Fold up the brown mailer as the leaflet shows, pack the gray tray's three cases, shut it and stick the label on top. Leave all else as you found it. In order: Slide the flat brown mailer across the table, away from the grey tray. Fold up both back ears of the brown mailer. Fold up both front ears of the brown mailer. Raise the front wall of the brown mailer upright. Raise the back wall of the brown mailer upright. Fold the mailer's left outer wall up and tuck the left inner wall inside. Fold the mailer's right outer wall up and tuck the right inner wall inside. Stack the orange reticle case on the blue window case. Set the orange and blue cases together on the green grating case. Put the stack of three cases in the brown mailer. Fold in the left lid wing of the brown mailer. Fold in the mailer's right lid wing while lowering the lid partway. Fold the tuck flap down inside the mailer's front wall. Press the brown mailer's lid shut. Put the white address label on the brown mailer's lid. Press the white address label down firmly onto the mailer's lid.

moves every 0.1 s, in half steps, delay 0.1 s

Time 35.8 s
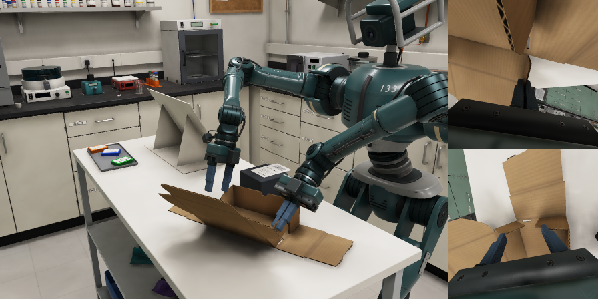C518 R493615507479593471555536575072e514543594 L530621462439562451569512429002e607540448

L510502515472508523500
L510502515473504519500e469522525
L504502511483504511500
hold
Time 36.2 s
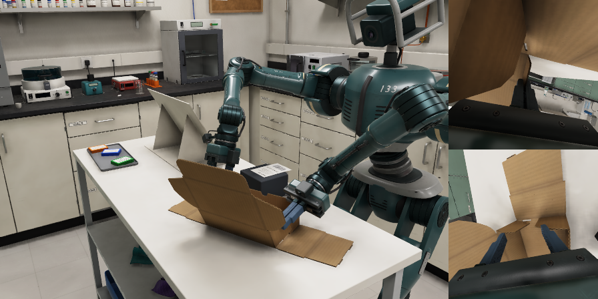C518 R493615507479593471555536575072e514543594 L533621466428540444565510424002e602546450

hold
R496518500514502491508
R492524497527504481506
R495526498528502479500
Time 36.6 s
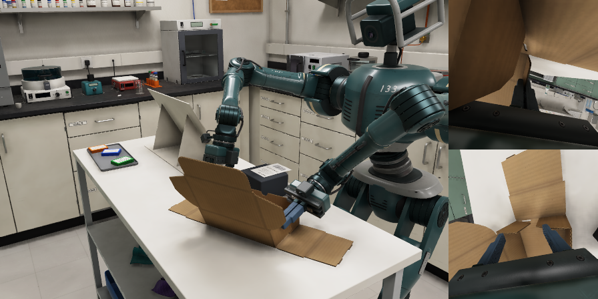C518 R492616506483596478558528577079e515543592 L533621466427539444564510424002e601546451

R497524499522500483500 L497502499497500499510
R497518499512500491500 L497502499497500499508
hold
hold
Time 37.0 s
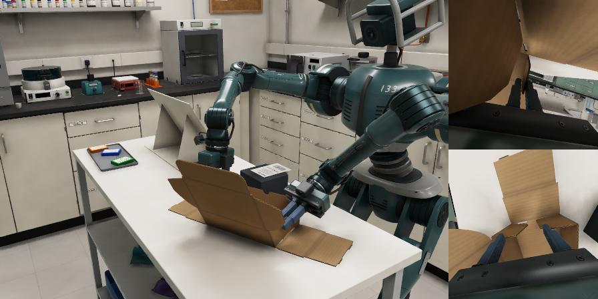C518 R492617506493599490560512579078e515546581 L533621466427540444564510424010e601546451

L499500498499500498506
hold
L497500499500500500500
hold
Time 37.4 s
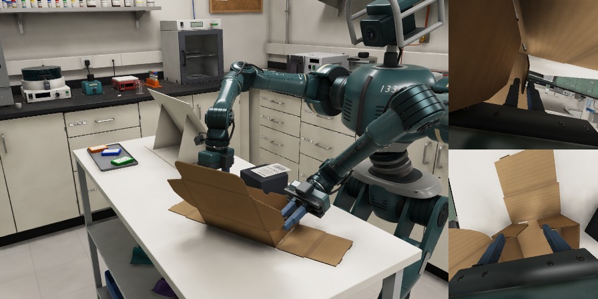C518 R492617506492599490560513579078e515546582 L533621466427540444564509424016e601546451

R504516505505500496490 L500502500501498497500
R505516509 L505502507511494483500
R509518512507500495485 L508500516520490467500
R509520514508500493500 L508504521524484461500
R509520514510500492491 L505512524526478460500e491484516
